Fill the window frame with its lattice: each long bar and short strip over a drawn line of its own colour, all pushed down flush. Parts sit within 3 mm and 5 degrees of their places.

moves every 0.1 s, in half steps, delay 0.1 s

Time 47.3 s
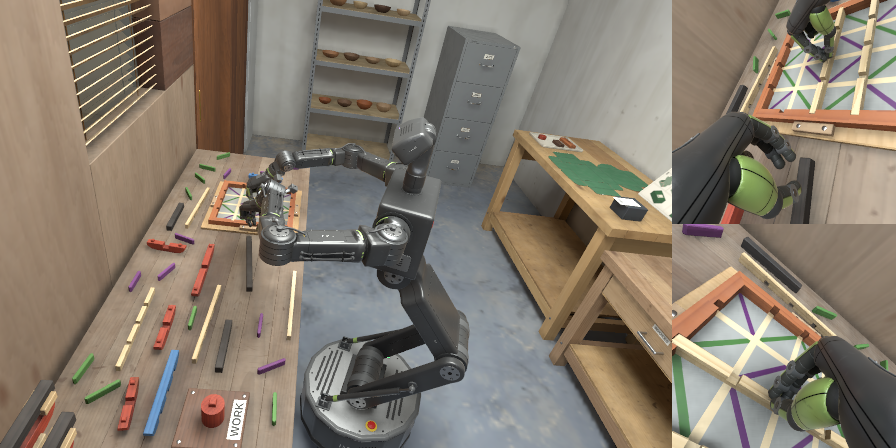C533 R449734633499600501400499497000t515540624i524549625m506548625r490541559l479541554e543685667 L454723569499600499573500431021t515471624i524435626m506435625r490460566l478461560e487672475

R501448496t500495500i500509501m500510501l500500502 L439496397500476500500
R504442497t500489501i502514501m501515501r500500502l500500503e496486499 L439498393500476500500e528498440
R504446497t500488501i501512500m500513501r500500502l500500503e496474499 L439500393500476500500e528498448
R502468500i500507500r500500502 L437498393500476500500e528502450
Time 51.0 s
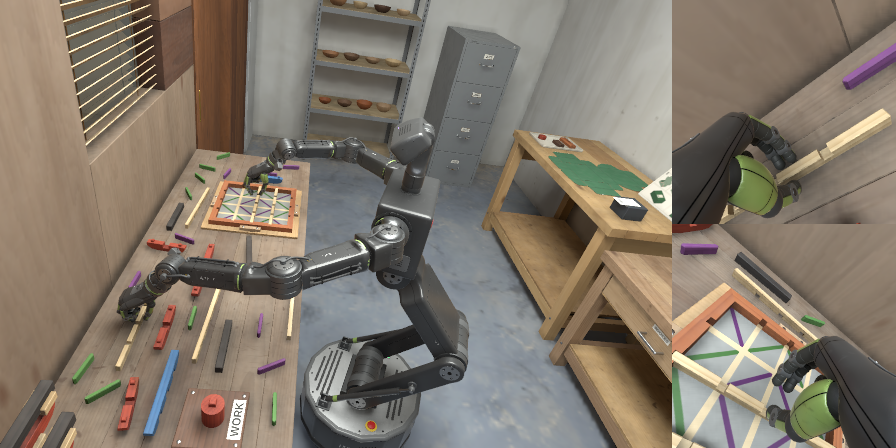C533 R449722633499600501400499497021t515529624i524564626m507565625r490540566l479539560e542679668 L394741468500600500600500507014t515468624i524439626m506439625r490460566l478461560e494682461

Lt500497501i500506500m500505500
Li500506500m500505500
Lt499501500i500504499m500505500
Lt500495498i499503499m500501499
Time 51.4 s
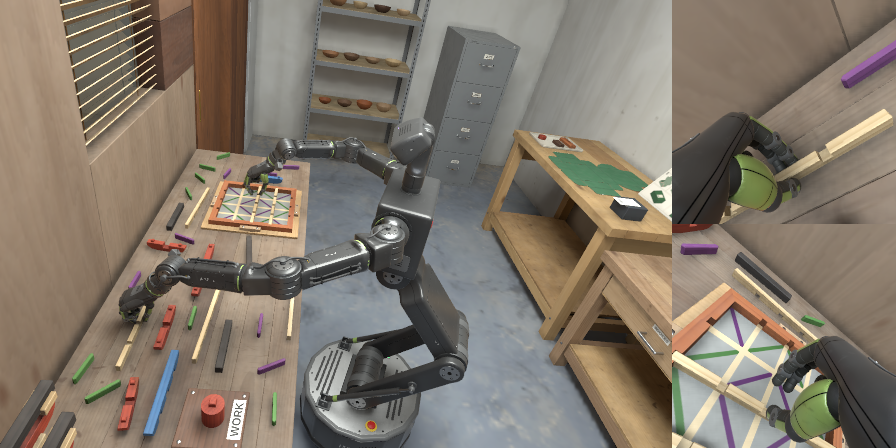C533 R449722633499600501400499497021t515529624i524564626m507565625r490540566l479539560e542679668 L394741468500600500600500507010t515469625i524445626m507444626r490460566l478461560e493683461

R504498501 Lt501490496i499503498m500502498r500499498l501499498
R516498511 L504494501t501487496i499504498r500500497
R530498521 L504488501t501489497i499505498m499504498r500500497l501500497
R537498526 L504466501t501491498r500500497l500500497
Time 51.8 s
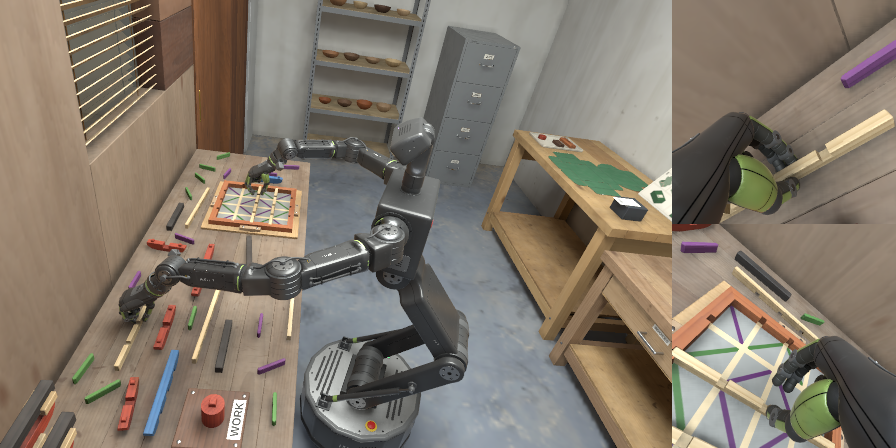C533 R453722635499600501400499497021t515529624i524564626m507565625r490540566l479539560e545680670 L394740468500600500600500507008t515466624i524444626m506443625r490460563l479460557e494682461

R534498522 L502444502r500500497
R521498515 L502428500r500500497l500500498
L502422500r500500497l501499498e496464501
R502498500 L502424502e496466503
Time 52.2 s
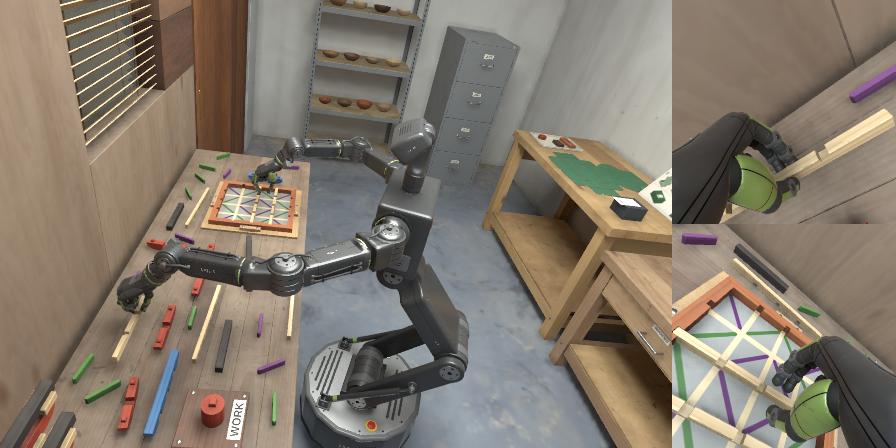C533 R456722638499600501400499497021t515529624i524564626m507565625r490540566l479539560e550680673 L394727468500600500600500507008t515466624i524444626m506443625r490460560l479460554e494676460

L502434502r500499497l500499498e495468507
L502460502e497486507
L504482501e497498505
Lt501490497r500499499l500499498e495498505
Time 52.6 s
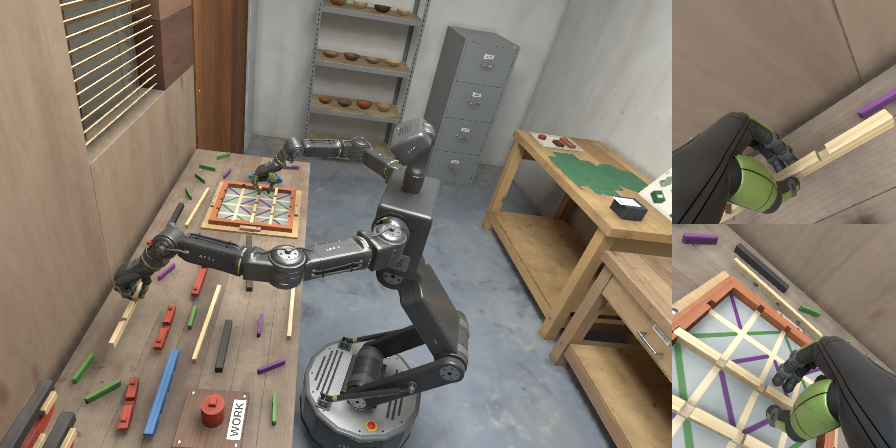C533 R456722638499600501400499497021t515529624i524564626m507565625r490540566l479539560e549680673 L394718468500600500600500507008t515466624i524444626m506443625r490459557l478459552e494672460

hold
hold
Lr499499499
hold
B501496499
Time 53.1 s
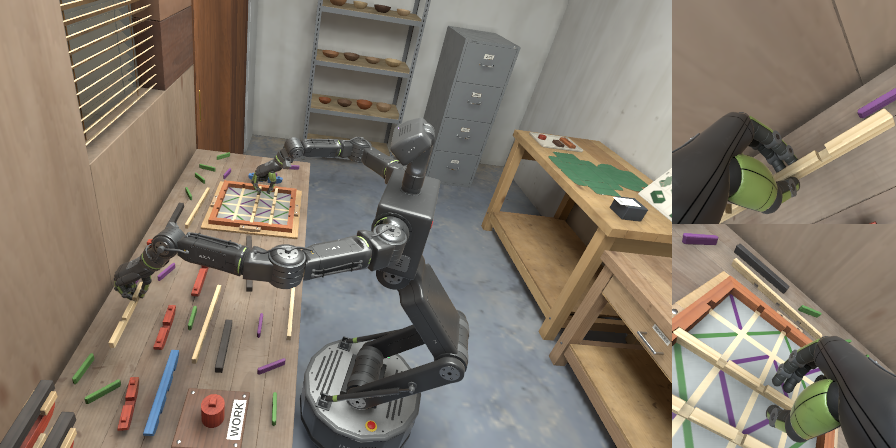C533 R456722638499600501400499497021t515529624i524564626m507565625r490540566l479539560e549680673 L394718468500600500600500507008t515466624i524444626m506443625r490458556l478458551e494672460

B505486498
L503496506 B510472496
B514459494
B517451492
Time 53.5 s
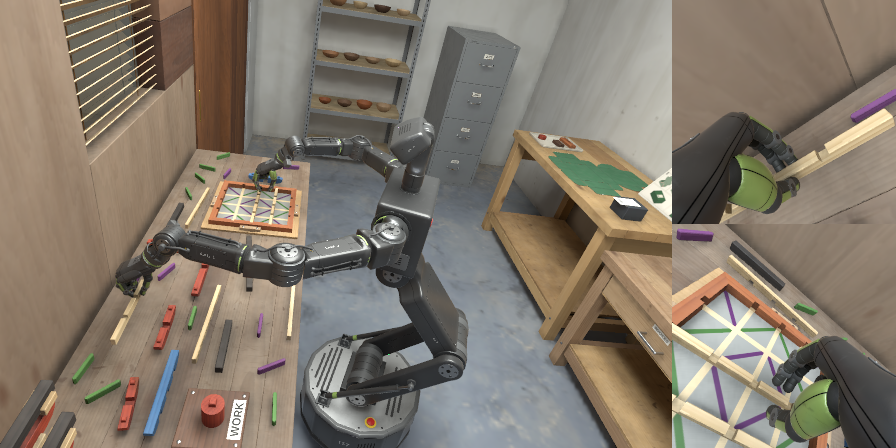C533 R457722649499600502400499498021t515529624i524564626m507565625r490540566l479539560e550680684 L392719480500600500600500506008t515466624i524444626m506443625r490458556l478458551e492672472

B519446491
B519446492
B516452493
B513463494
